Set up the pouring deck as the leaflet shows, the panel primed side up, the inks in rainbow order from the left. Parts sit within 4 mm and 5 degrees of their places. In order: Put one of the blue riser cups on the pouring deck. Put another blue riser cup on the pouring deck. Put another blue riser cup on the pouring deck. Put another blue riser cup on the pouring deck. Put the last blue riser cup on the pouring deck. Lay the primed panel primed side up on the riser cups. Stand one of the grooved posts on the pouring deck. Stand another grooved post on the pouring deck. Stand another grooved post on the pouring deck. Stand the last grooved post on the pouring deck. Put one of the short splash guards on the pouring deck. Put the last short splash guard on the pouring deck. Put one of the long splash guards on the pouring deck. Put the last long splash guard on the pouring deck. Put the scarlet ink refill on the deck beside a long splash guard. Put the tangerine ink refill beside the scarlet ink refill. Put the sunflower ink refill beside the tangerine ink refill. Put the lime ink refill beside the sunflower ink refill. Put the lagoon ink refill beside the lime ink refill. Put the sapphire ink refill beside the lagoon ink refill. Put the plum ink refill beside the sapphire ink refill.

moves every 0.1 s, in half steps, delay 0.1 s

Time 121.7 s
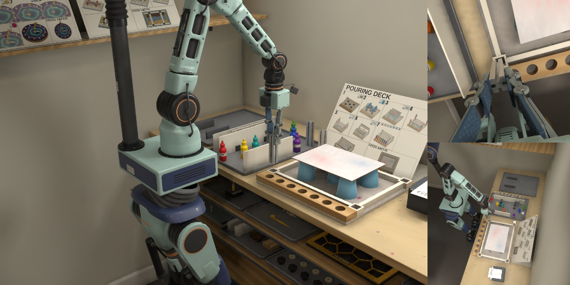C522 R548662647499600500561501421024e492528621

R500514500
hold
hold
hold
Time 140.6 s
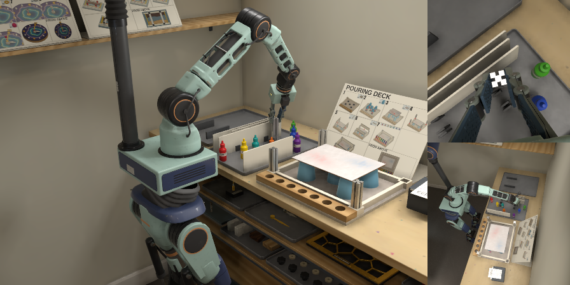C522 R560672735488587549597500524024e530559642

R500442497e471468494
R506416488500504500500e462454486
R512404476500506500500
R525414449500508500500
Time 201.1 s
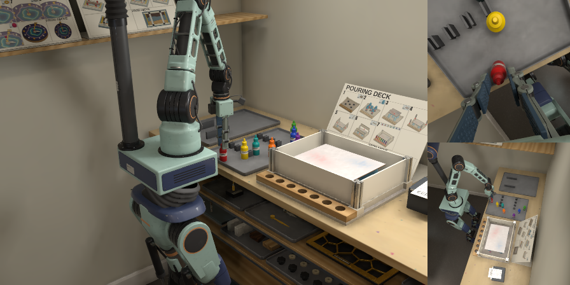C522 R503679689500600500538500407032e482535648

hold
hold
hold
hold
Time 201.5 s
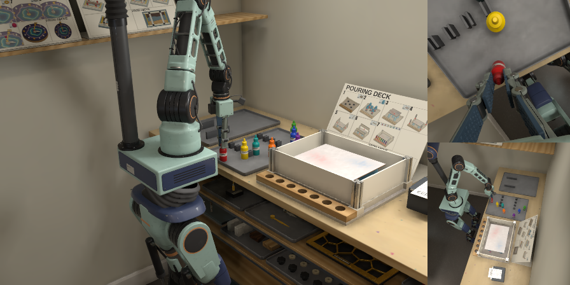C522 R503679689500600500538500407019e482535648

hold
R500494500
R500472500
R499446498
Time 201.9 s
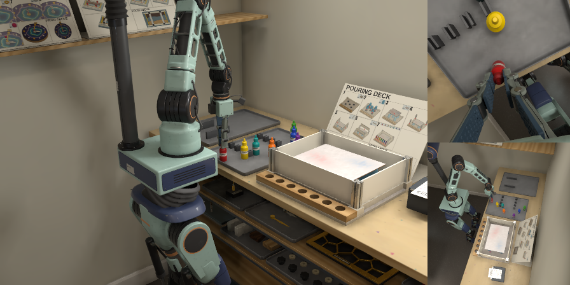C522 R503679689500600500538500407018e482535647

R501418492
R504406482
R509410461
R515422439
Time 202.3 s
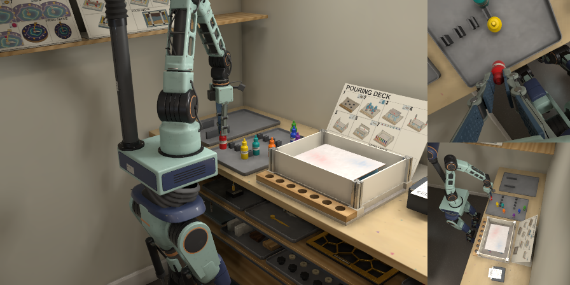C522 R503663688500600500538500407018e477528633

R518448417
R523474403
R533492399
R541498400
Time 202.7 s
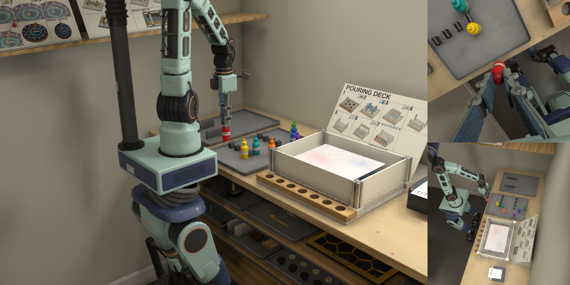C522 R507651671500600501538501407018e473524613

R553500407497498500500
R566502414
R579502425
R585504437
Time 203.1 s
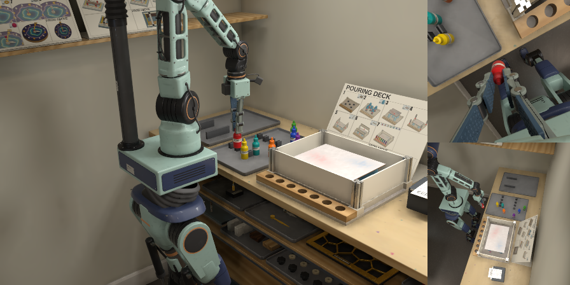C522 R518650651499600501539501408018e470524604

R589514442
R587532449498498497500
R572558460
R550578473
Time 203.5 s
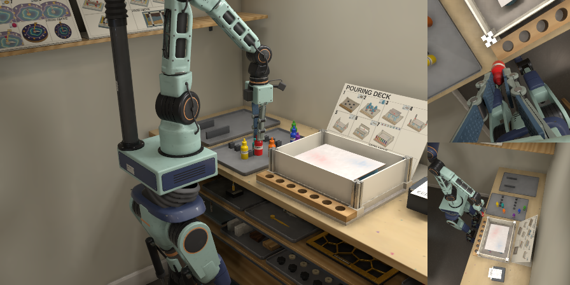C522 R536654638499600501539501408018e478524612

R528574484e560524568
R511560492e541522549
R502532499e522512523
R500510500
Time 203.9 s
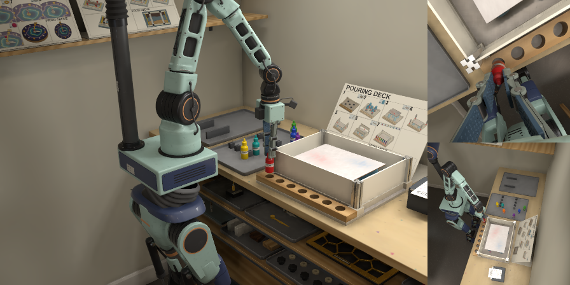C522 R543669634500600500539500408018e490529626

hold
hold
R500502500
R500504500
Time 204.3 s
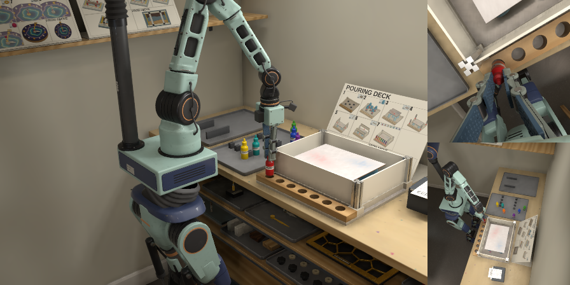C522 R543670634500600500539500408018e491529627

R500508500
R499510498
R499510498
R500512500
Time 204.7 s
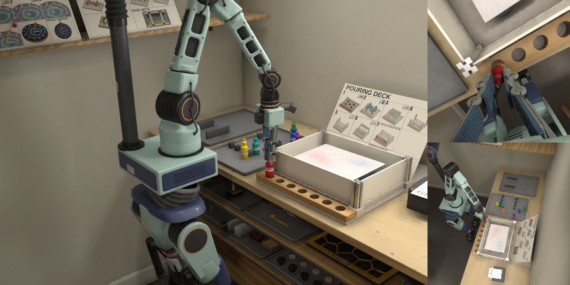C522 R543672634500600500539500408018e493530628

R500512500
R500512500
R500510500
R500510500
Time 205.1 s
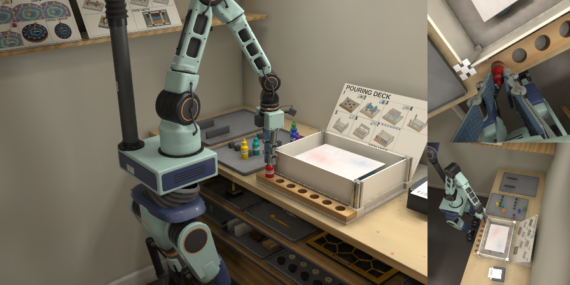C522 R543674634500600500539500408018e495531629

R500510500
R500512500
R500512500
R500510500
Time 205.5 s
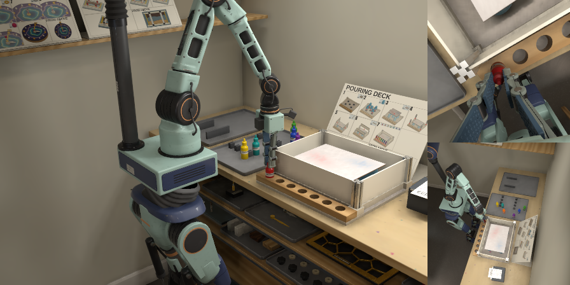C522 R543677634500600500539500408018e497532630

hold
R500500500
hold
hold
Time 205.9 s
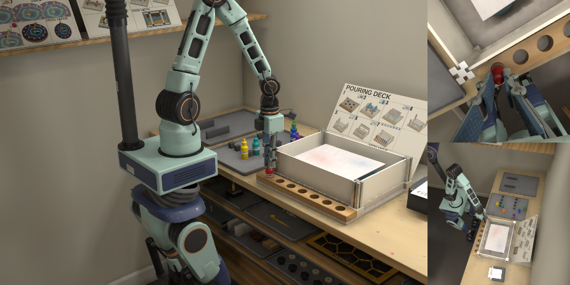C522 R543677634500600500539500408018e497532631

hold
hold
hold
R500500500500500500514
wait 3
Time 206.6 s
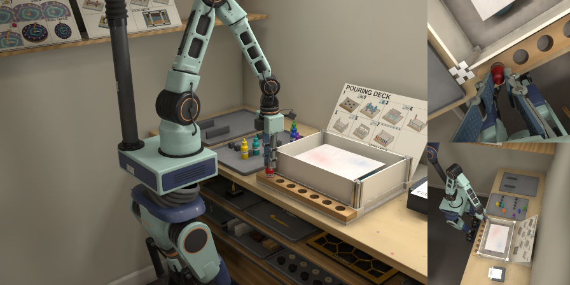C522 R543677634500600500539500408025e497532631

hold
hold
R500490500
R500464500
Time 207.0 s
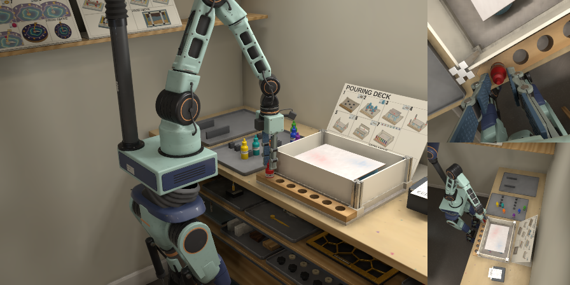C522 R543677634500600500539500408032e497532631

R500438507
R503420520
R505420541
R512440571
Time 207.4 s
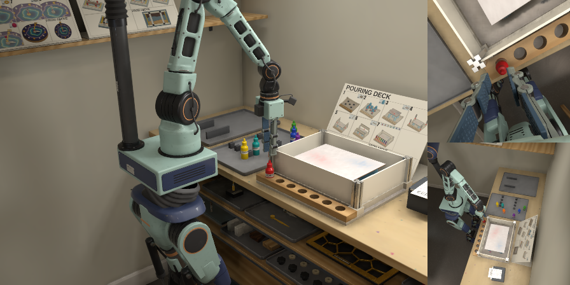C522 R544663637501600500539500408032e488528624

R517462594
R516480607500502503500
R515492605
R516498607
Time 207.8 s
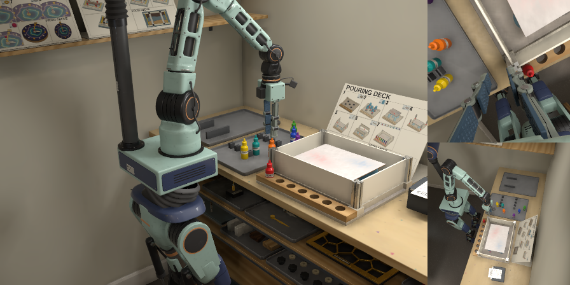C522 R547655657500600499538499408032e486528628

R516504607
R515512605502502499500
R516524603
R513542592
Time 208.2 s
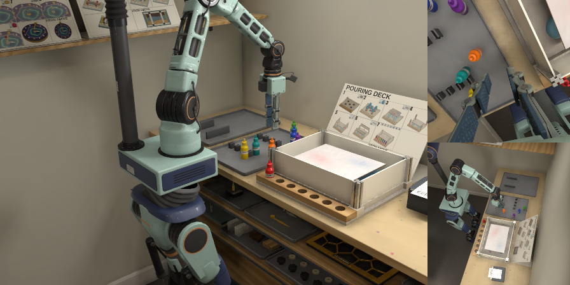C522 R551657681500600499538499407032e490534642

R512554573
R506558542
R504546512
R501524502
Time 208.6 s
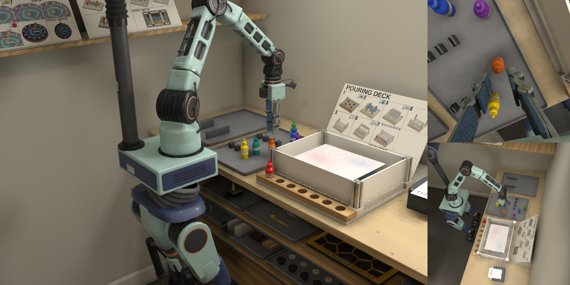C522 R553668694500600499537499407032e496543655

hold
hold
hold
R499518498
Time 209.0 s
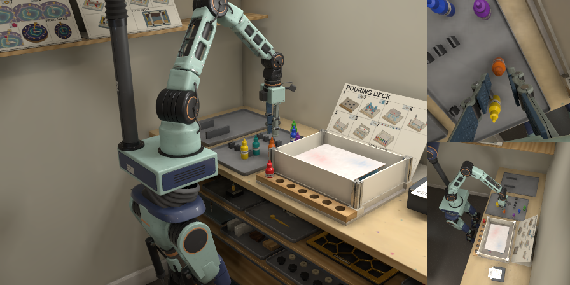C522 R553670694500600500538500407032e497544656

R499538498
R500546500e511520522
R500538500e509518518
R498522501e505510511
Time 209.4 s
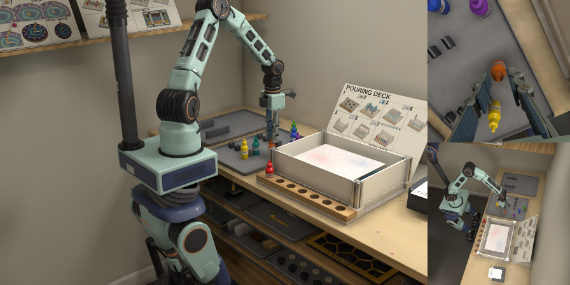C522 R553677694500600500538500407032e498547659

Re501502502
R500500500
hold
R500500500501500502478
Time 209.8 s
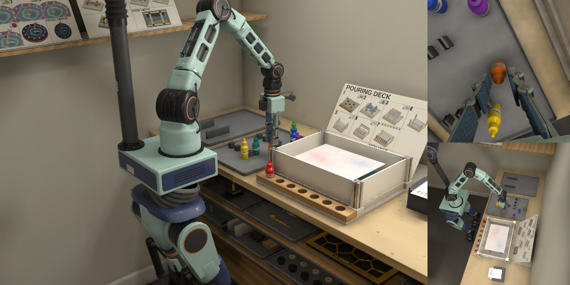C522 R552679694500600500538500407032e499548660

hold
hold
hold
hold
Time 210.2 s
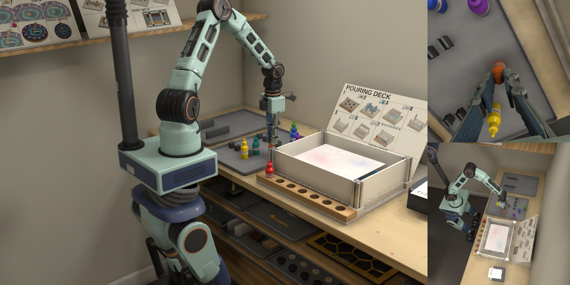C522 R552679694499600500537500407018e500548660

hold
R500496500
R500472500
R500444500
R499416496
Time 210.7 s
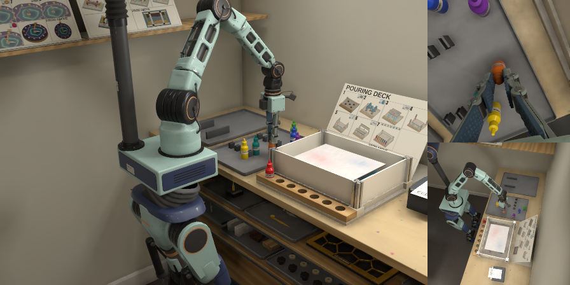C522 R552677694499600500538500407018e499547659

R497400490
R490396480
R484402465
R476420443
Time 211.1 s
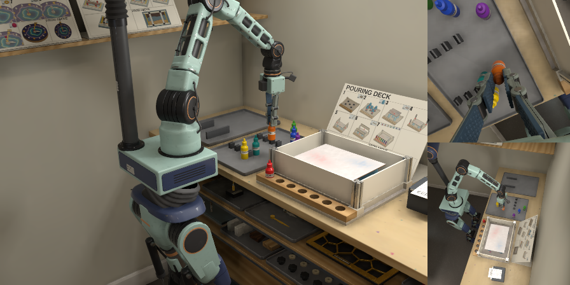C522 R552656692500600501538501407018e492538649

R467440425
R463468408
R464488400497498500500
R473498396
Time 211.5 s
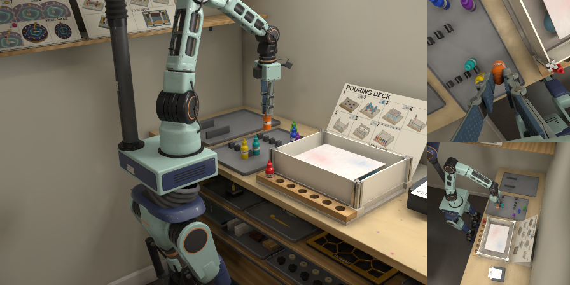C522 R545643676500600501538501407018e483529631

R486500393
R502502392
R515502392
R528506395
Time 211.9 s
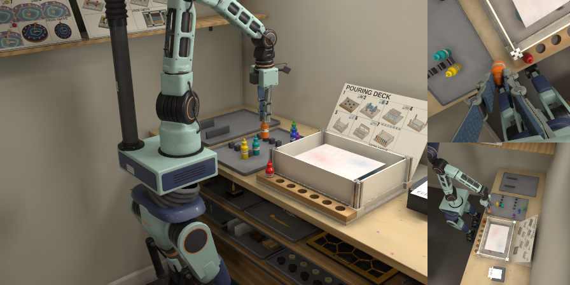C522 R541643653500600501538501408018e478525615

R535514400
R537538411497498500500
R531566428
R523588451
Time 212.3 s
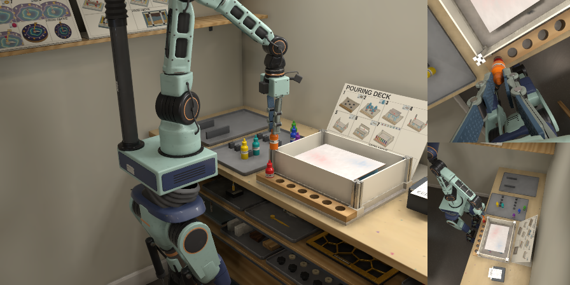C522 R548647632499600501539501408018e480525613

R513594471e567524568
R508582487e559526556
R502564496
R499532498
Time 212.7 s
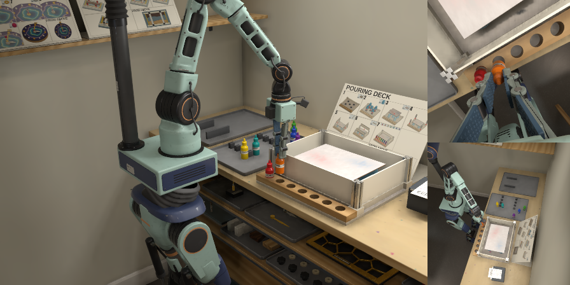C522 R551666624499600500539500408018e493530626

R499508498
hold
hold
hold
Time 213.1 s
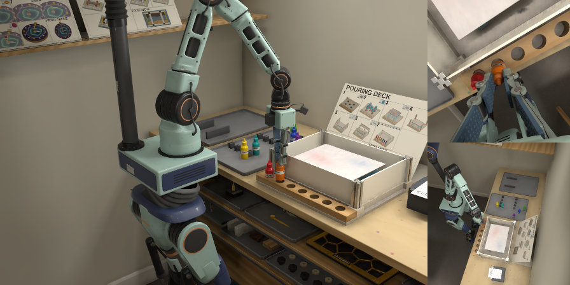C522 R551670624500600500539500408018e496531628

hold
R501502502
R501508502
R501512502
R500512500
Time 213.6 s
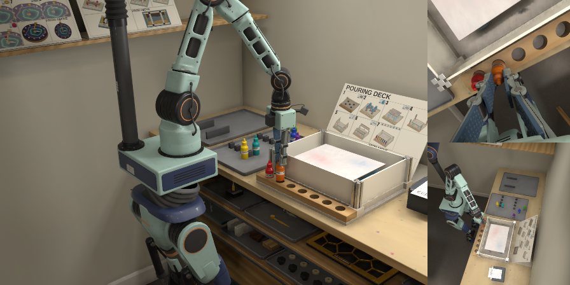C522 R551671624500600500539500408018e497531628

R499510498
R500510500
R500512500
R500512500
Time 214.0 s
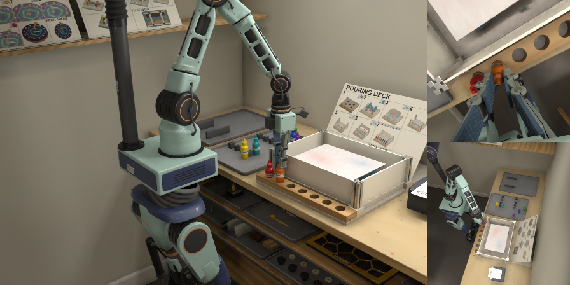C522 R551673624500600500539500408018e499532629

R500510500
R500510500
R500512500
R500512500
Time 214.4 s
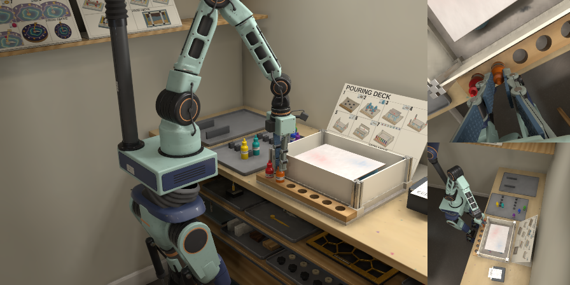C522 R551676624500600500539500408018e501533630

R500510500
R500508500
R500500500
hold
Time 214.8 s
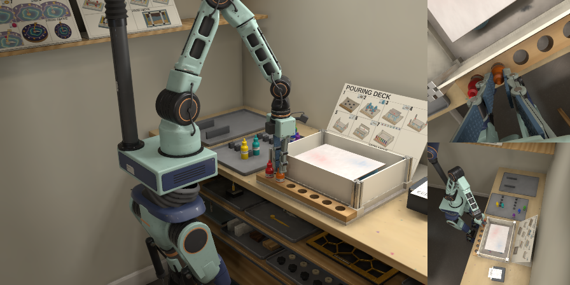C522 R551677624500600500539500408018e503534631

hold
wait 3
R500500500500500500514
hold
hold
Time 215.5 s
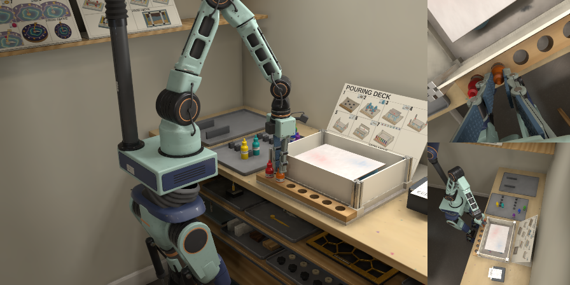C522 R551677624500600500539500408019e503534631

hold
R500498500
R500478500
R498450501
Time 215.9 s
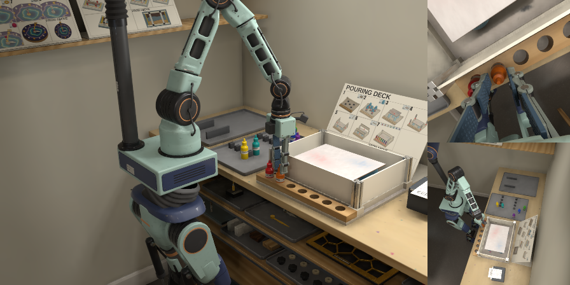C522 R551677624500600500539500408032e502534631

R487432512
R471426531
R452444553
R435470570
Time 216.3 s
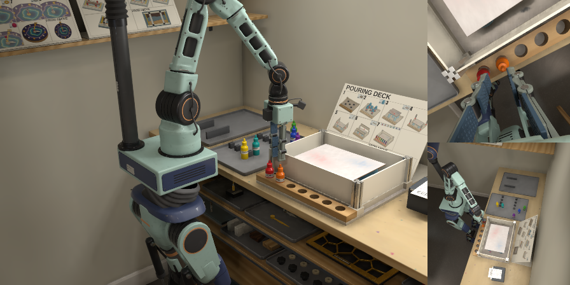C522 R549664627501600500539500408032e490528624

R428490580500502503500
R430496584
R436500589501500502500
R448500595
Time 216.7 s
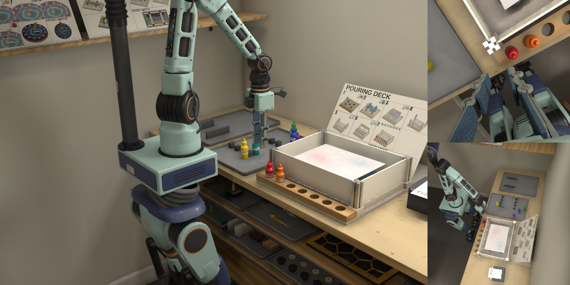C522 R534660644500600499538499408032e480526619

R461500603
R474500606501502502500
R485502608
R493504609
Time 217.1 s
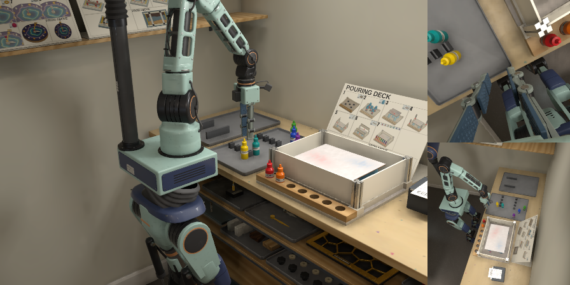C522 R525660665500600499538499407032e478527626

R499514607
R502528600
R502540570e509532570
R502548536e509526550
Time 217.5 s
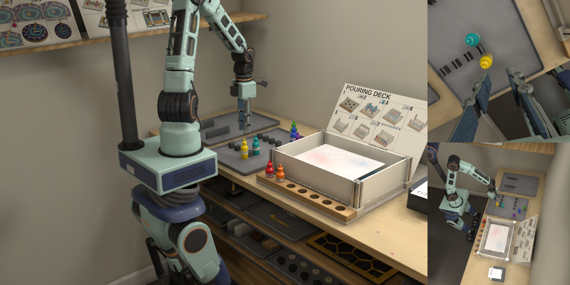C522 R525663688500600498537499407032e480533643

R501534512504500499500e509514526
R502514503e505504506
hold
hold
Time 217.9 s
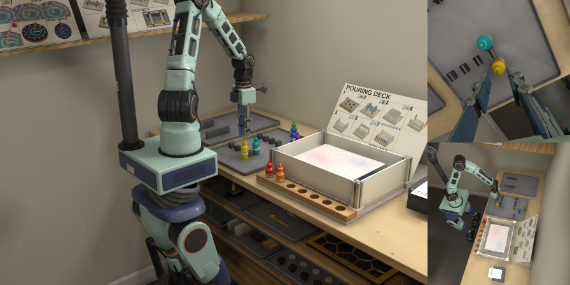C522 R525670693500600500538500407032e482536650

R500518500
R500538500
R500544500
R500538500
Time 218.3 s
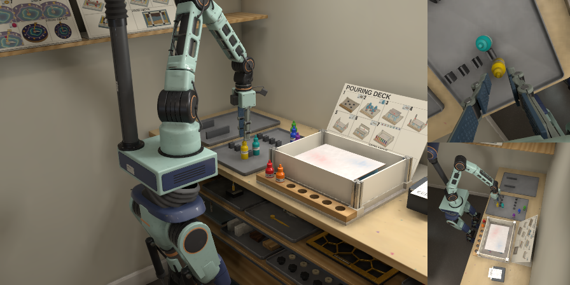C522 R525674693500600500537500407032e483538653

R499524498
hold
hold
hold
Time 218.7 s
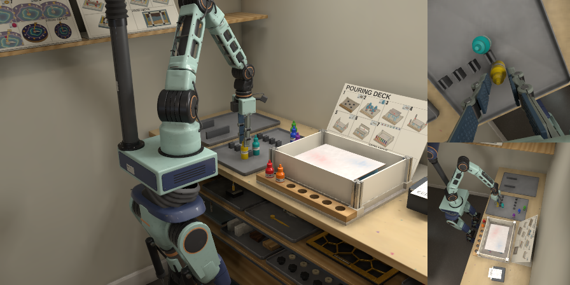C522 R525679693500600500537500407032e485540656

R500500500500500500478
hold
hold
hold
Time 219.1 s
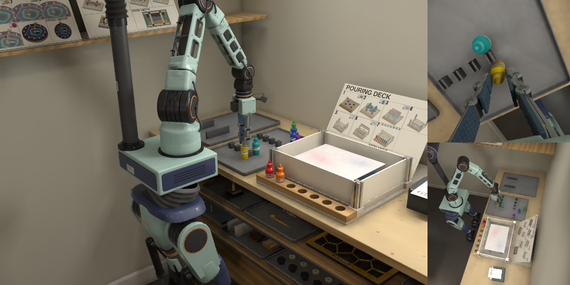C522 R525679693500600500537500407022e485540656

hold
hold
R500486500
R500460500
